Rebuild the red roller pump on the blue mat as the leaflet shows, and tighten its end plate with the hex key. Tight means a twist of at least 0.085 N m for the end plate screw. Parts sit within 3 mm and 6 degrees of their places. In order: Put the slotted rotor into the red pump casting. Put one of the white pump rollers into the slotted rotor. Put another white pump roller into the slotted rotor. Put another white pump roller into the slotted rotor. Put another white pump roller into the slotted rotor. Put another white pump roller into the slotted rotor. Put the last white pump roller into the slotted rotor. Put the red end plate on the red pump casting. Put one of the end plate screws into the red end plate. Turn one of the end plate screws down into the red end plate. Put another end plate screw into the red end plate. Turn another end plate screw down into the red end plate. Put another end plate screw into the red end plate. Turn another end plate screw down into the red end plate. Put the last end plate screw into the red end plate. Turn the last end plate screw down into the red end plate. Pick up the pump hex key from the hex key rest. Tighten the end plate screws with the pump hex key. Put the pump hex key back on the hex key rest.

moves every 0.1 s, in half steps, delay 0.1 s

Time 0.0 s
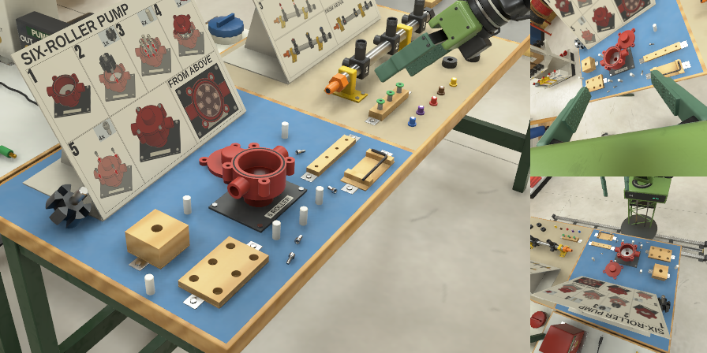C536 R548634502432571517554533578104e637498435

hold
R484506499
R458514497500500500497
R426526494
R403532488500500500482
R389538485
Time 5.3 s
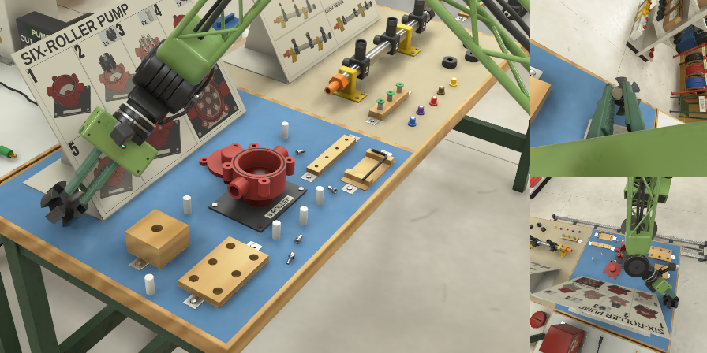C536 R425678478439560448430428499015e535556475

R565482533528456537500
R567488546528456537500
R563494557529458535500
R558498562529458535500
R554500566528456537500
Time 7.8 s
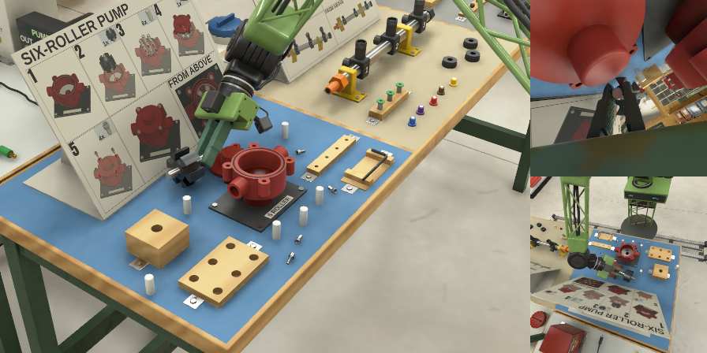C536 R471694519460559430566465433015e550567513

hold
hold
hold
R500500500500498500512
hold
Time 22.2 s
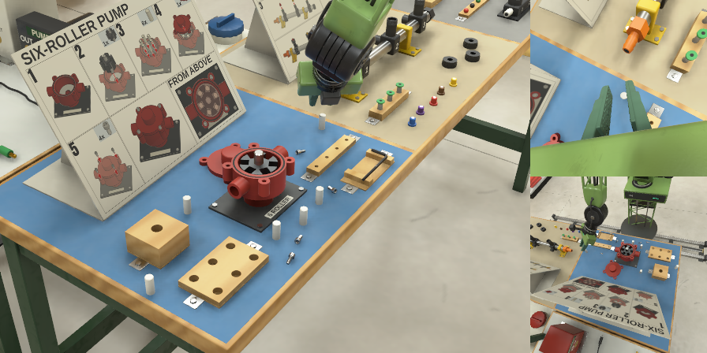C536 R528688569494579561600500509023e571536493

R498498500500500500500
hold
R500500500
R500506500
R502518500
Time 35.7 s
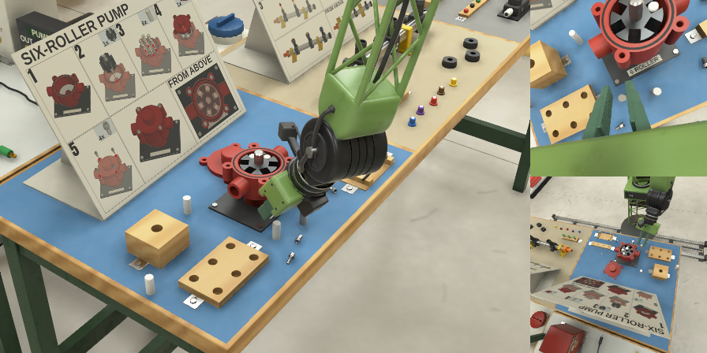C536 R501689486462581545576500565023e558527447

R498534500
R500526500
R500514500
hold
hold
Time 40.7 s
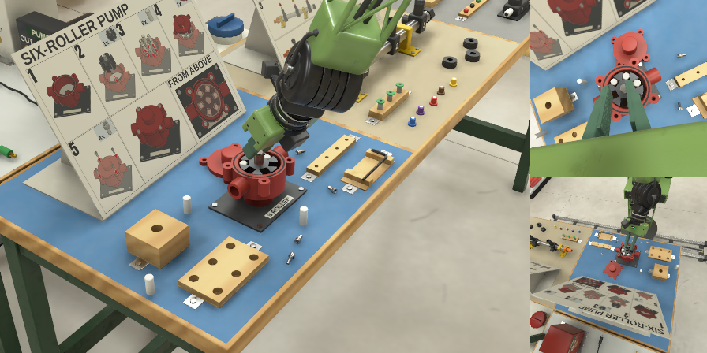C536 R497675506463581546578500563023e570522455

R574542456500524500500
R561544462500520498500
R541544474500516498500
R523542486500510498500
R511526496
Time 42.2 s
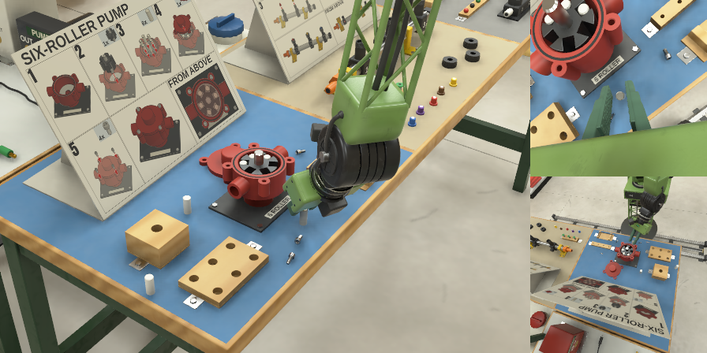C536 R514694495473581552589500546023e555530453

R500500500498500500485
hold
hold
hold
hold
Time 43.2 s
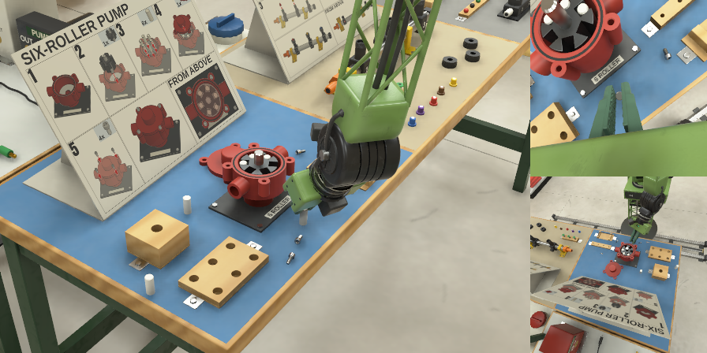C536 R514694495473581552589500546011e556530453

R486420512500504500500
R468416523500506500500
R450422530500506500500
R437438540500504500500
R441476539500504500500
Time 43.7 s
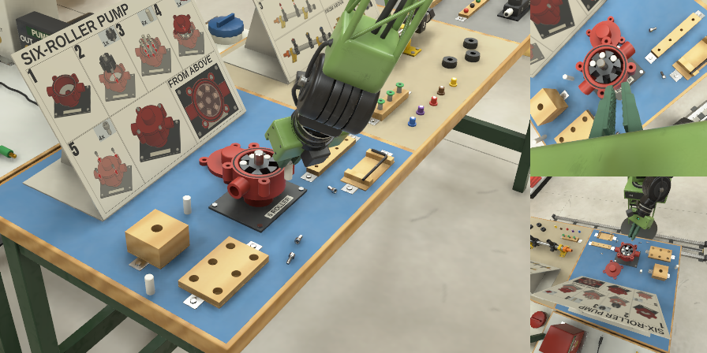C536 R505673501475581553590500543011e571519448

R461510526
R478520512
R491510505502500500500
R500500498
hold
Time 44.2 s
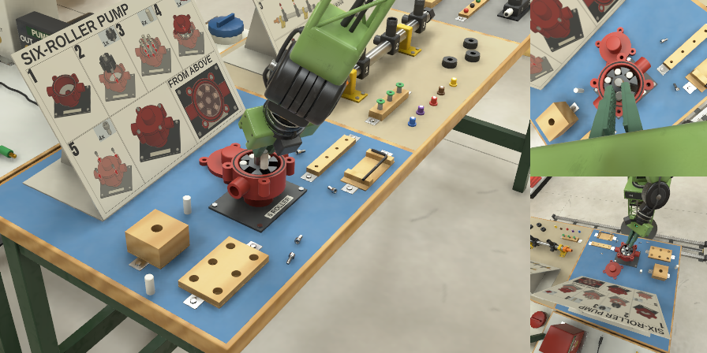C536 R498673506476581553591500541011e567522451

hold
hold
R502506500
R502514498
R500520498
R500520500
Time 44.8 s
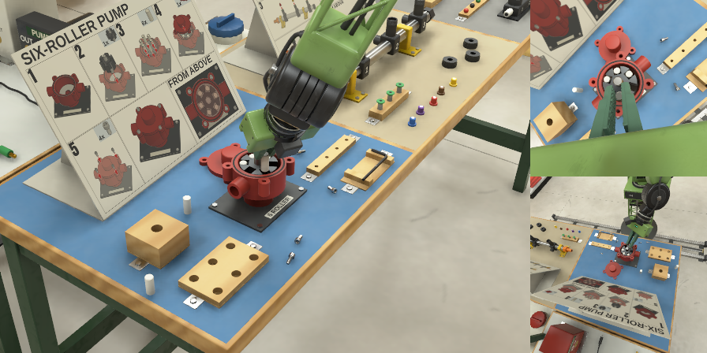C536 R498675506476581553591500541011e566523451

R500520502
R500520500
R500514500
hold
hold
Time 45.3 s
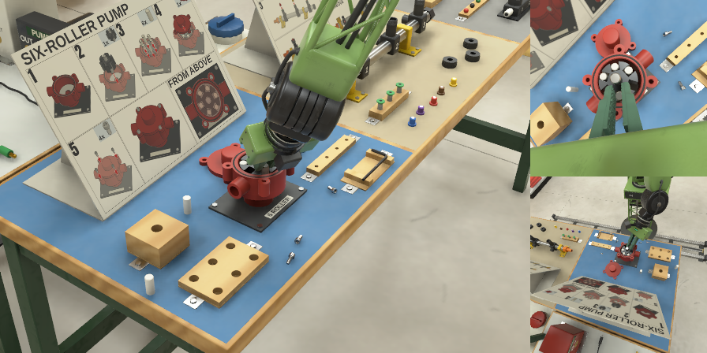C536 R498680506476581553591500541011e562526453

hold
R500500500500500500510
R500500500500500500505
hold
hold
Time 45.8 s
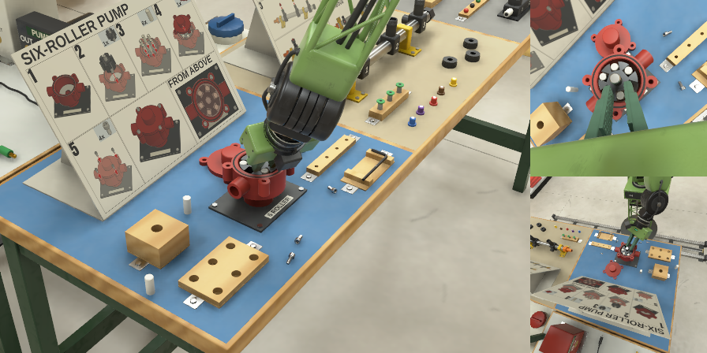C536 R498680506476581553591500541017e562526453

hold
hold
R498476500
R492456499500500500503
R458466495
R418494492502500500503
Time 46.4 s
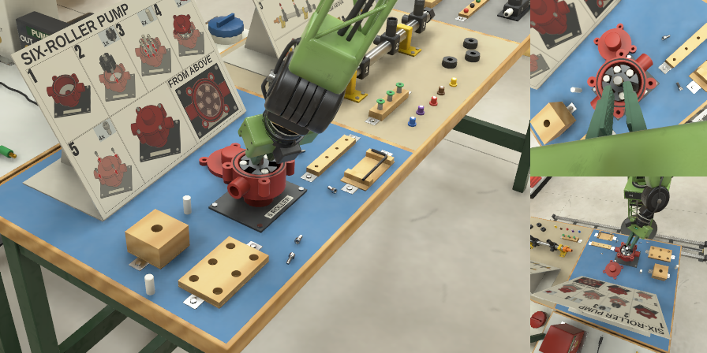C536 R497675506476581554591500541020e566523451

R398520491
R400530489504500503500
R408540491
R424542491
R450540494502500502500
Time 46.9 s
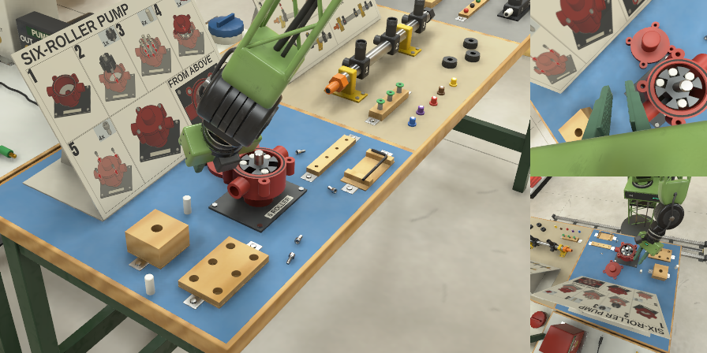C536 R473680503476580555591500541023e550533449

R472538497
R490522498502498500500
R498508500
hold
hold
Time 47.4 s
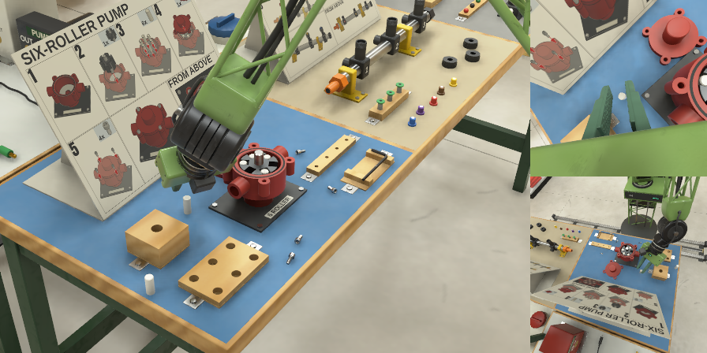C536 R466687503475579556591500541023e541540450

R500514500
R500526498
R500532500
R502526500
R500516500
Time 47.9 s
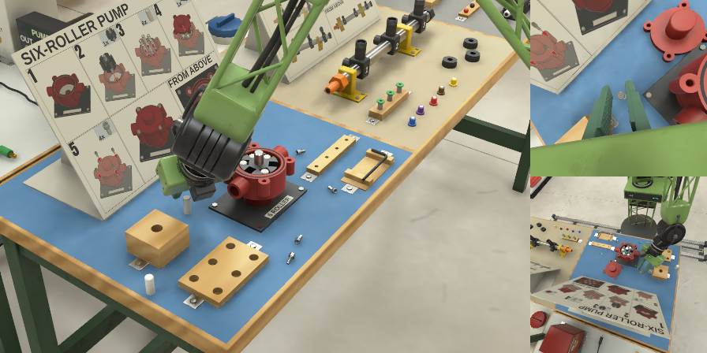C536 R466692503475579556591500541023e539543450

hold
hold
R500500500500502502485
hold
R500500500500500500500
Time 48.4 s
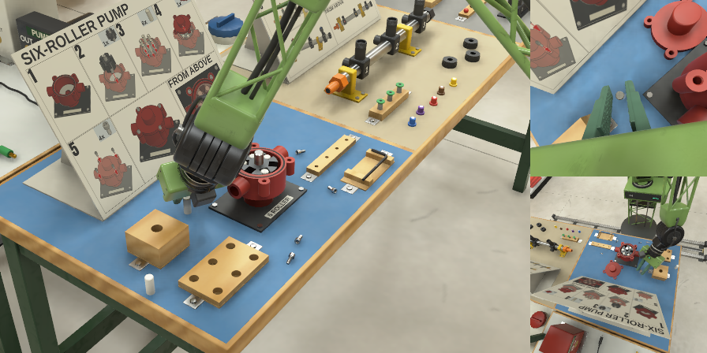C536 R466694503475579556591500541020e537544451

hold
hold
R500500500500500500495
hold
hold
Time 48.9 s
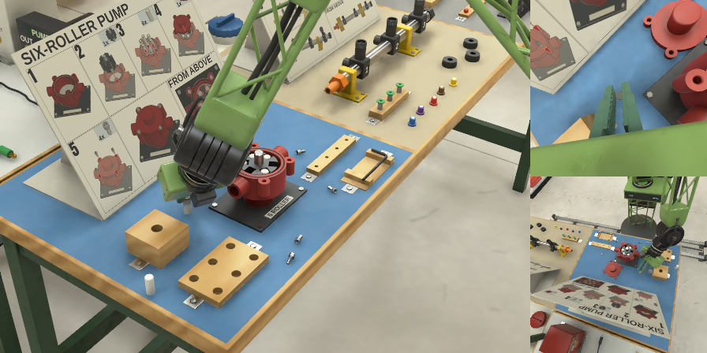C536 R466694503475579556591500541012e537544451

R502478502500506500500
R507456505500514500500
R525440508500530500500
R539442511500546500500
R551440511500556498500
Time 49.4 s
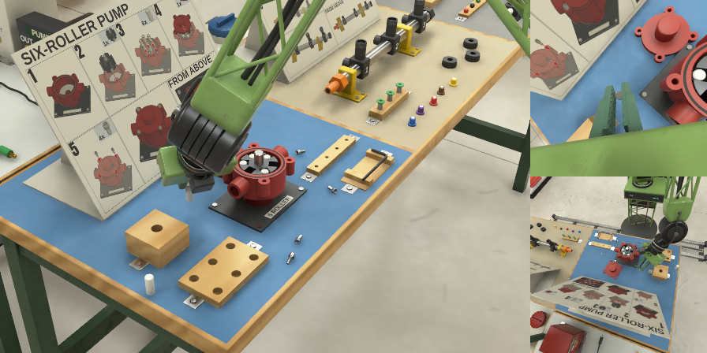C536 R468686504481579558595501530012e542540449

R561444510500560498500
R568450507500562498500
R574454506500562498500
R574466504500560498500
R572482504500558498500
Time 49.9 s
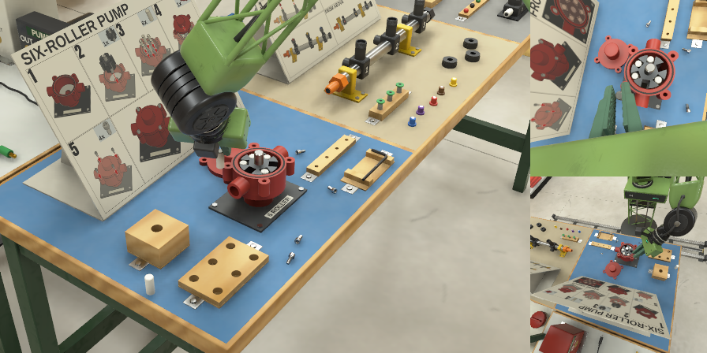C536 R485671506514579560597501476012e548534447

R553510501500548498500
R531530499500534498500
R512526500500518498500
hold
hold
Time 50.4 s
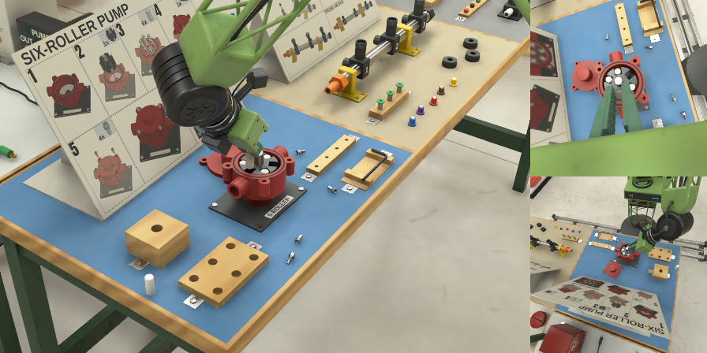C536 R496673506536579550582500442012e546536451

hold
R500508500
R500514500
R500520502
R502520500
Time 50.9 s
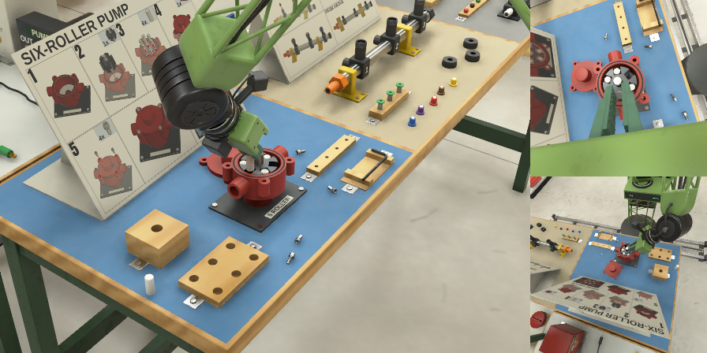C536 R496675506536579550582500442012e545537451

R500522500
R500522500
R500514500
hold
hold
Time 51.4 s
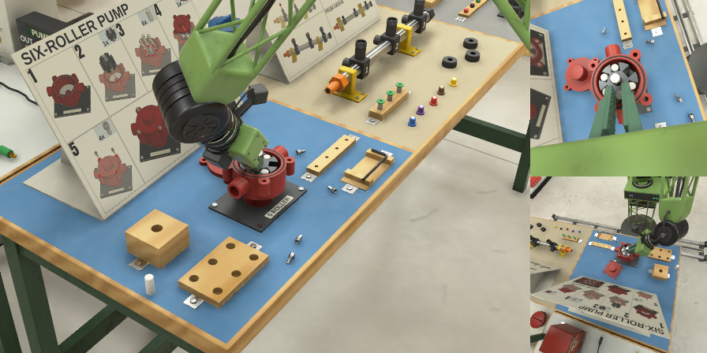C536 R497680506536579550582500442012e543540452

hold
R500500500500500500510
R500500500500500500505
hold
hold
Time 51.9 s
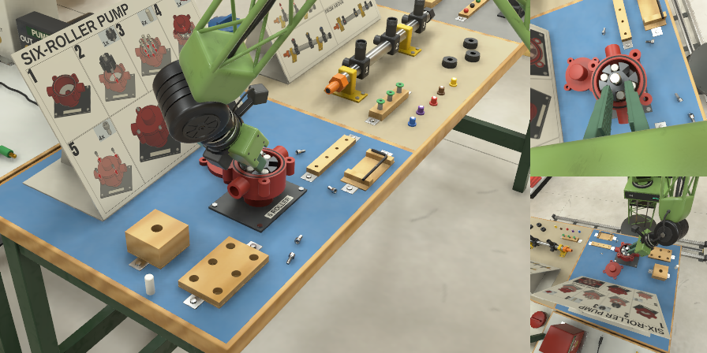C536 R497680506536579550582500442019e543540452

hold
hold
R500476500500502500500
R499456496500508500500
R496462485500524502500
R492484474500542500500
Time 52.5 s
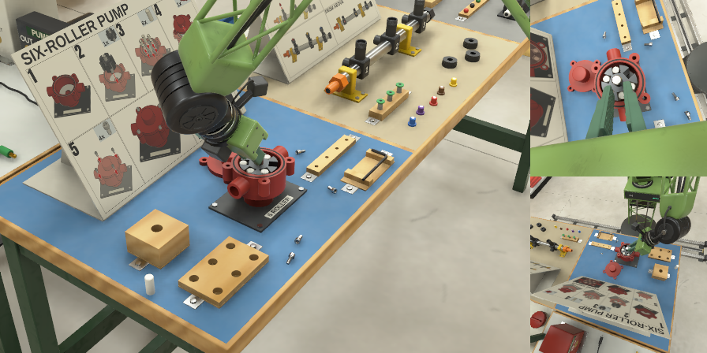C536 R497675506537579549580500440017e545538451

R488496465498554500500
R485498459498560500500
R483502457500562498500
R483504455500560498503
R481504454500560500500
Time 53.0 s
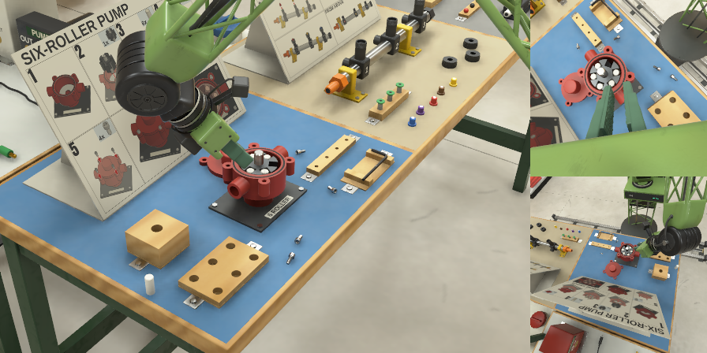C536 R493673496556579526542500409017e538544454

R481504456498562500500
R479506456498562500500
R477506456498562500500
R477506456500562500500
R475510457500562500500
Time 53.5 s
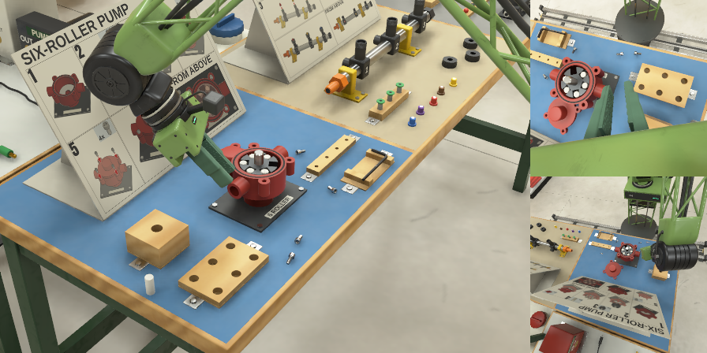C536 R487674483561579492486500401020e533551459

R475508457498562500503
R473506457498562500500
R470508459500562502500
R468508458500562502500
R468508460498562502500
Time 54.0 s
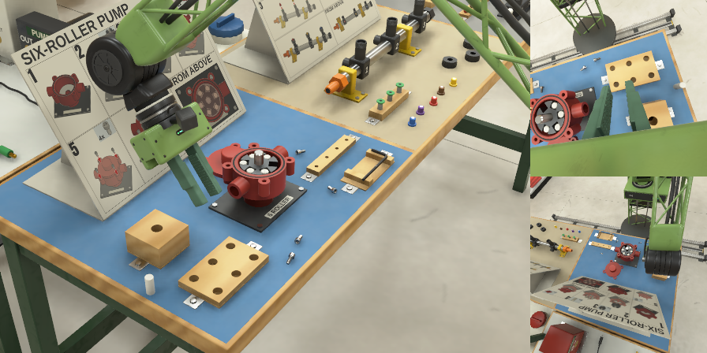C536 R480676472547579460435500424023e533552464

R468510460498562500500
R466508462500562500500
R465510464500562502500
R465510466500562502500
R467512468500564500500
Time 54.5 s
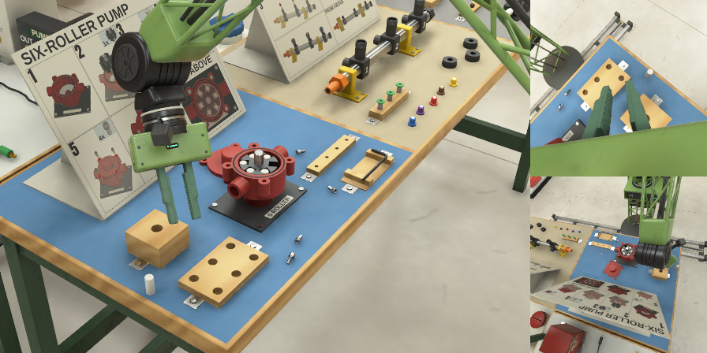C536 R470678461518579441404500472023e537549466

R466512470500564500500
R468510470500562502500
R468512472502562502500
R468516474502562500500
R467516476500560500500
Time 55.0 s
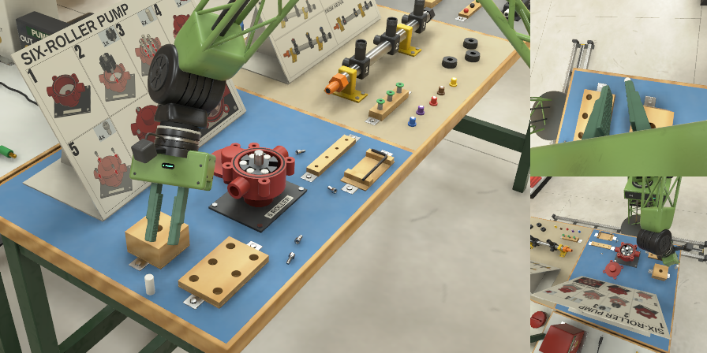C536 R461681452482578441404500529023e542543462

R469520479500558500500
R480524487502548500500
R489524494502536500500
R494516499502520500500
R500506500
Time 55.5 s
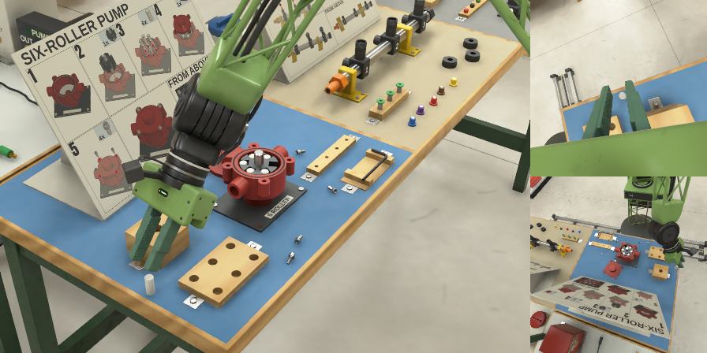C536 R454687448457579455428500570023e542541455

R502500500
hold
R500502500
R500514500
R502526500
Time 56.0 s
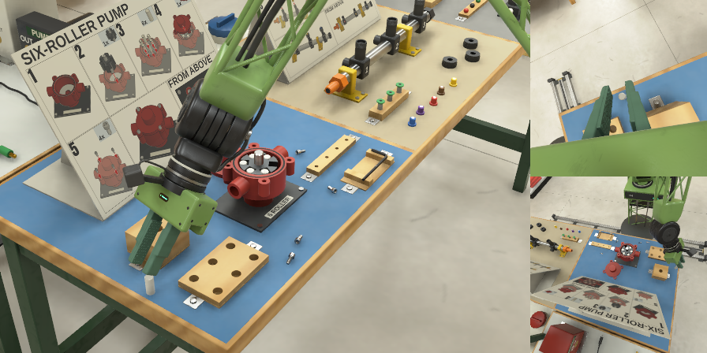C536 R454688448456579457430500572023e542541454

R502530500
R500526502
R500516502
R500506500
hold
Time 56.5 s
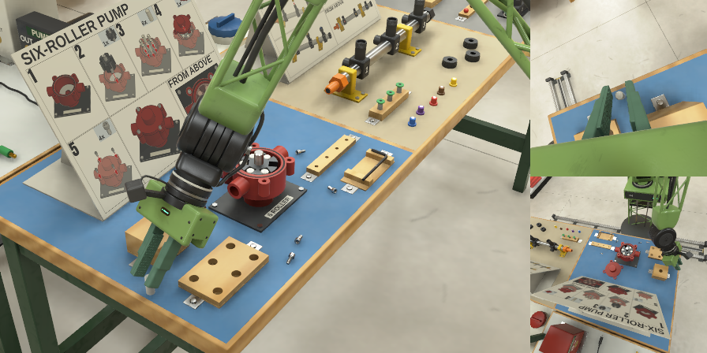C536 R454694448456579457430500572023e538545456

R500500500500500500485
hold
hold
hold
hold
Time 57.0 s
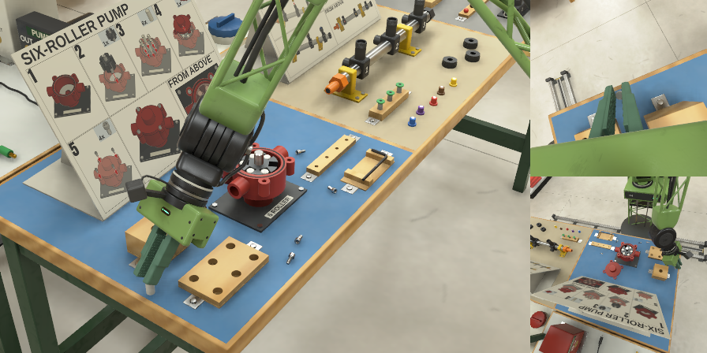C536 R454694448456579457430500572012e538545456

hold
R500500500500500500495
hold
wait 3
R505476509500504500500
R514452523500512500500
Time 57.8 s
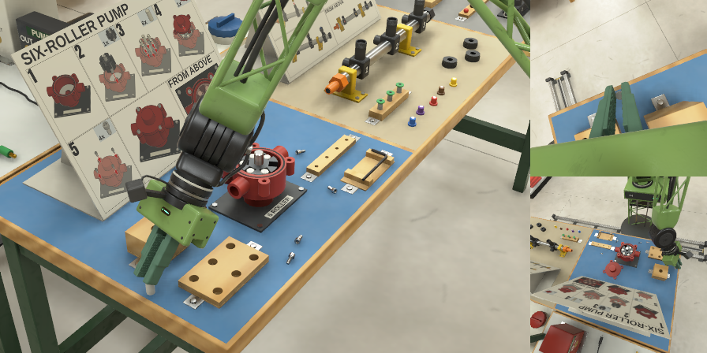C536 R454694448456579457430500572011e538545456

R540442551500524500500
R558452579500536500500
R569456597500542500500
R573460599500542500500
R574466602500542500500
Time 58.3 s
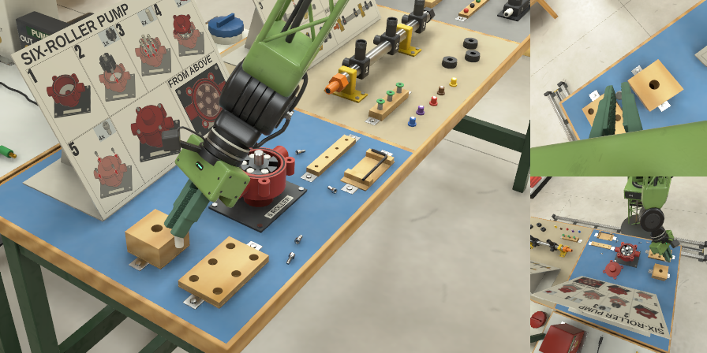C536 R468680467445578472454500589011e559530461

R576468602500542498500
R578472604500542498500
R576474602500542500500
R573480597502540500500
R566488588502536498500
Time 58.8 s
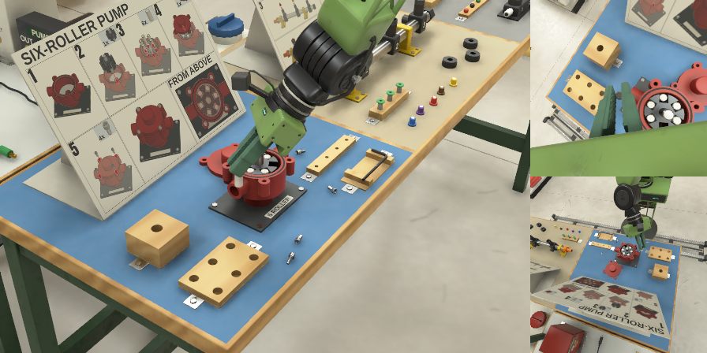C536 R487672492438578492488501599011e575522466

R550504567500528498500
R532516542500518498500
R513516518
R503506507502504500500
hold
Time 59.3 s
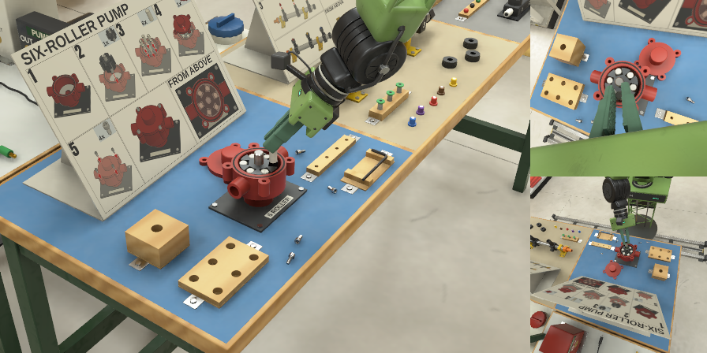C536 R499673507439579506510500600011e581521471

R500500500500500500500
hold
hold
R500506500
R500514500
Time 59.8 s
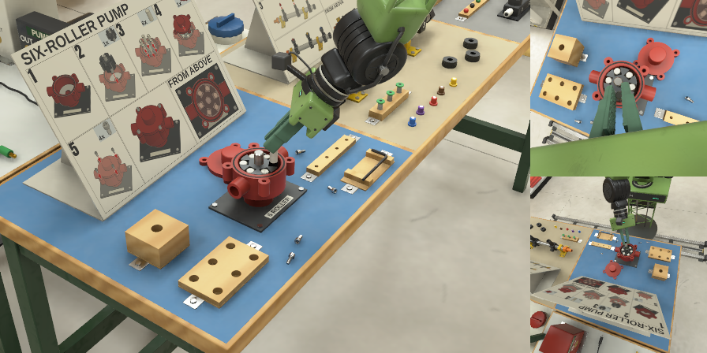C536 R499673507439579506510500599011e581521471

R498520500
R500522500
R500524500
R500522500
R500514500
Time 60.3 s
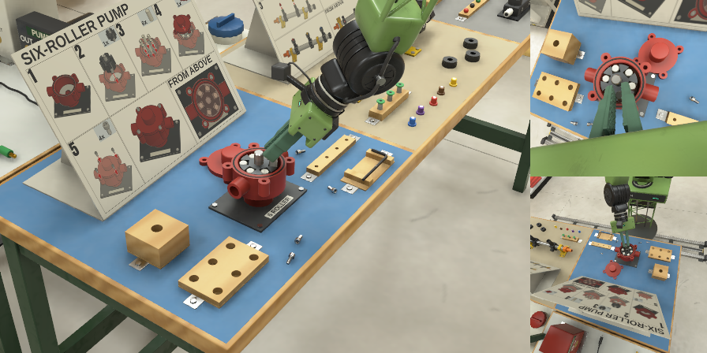C536 R499678507439579506510500599011e577524473

R500504500
hold
hold
R500500500500500500510
R500500500500500500506
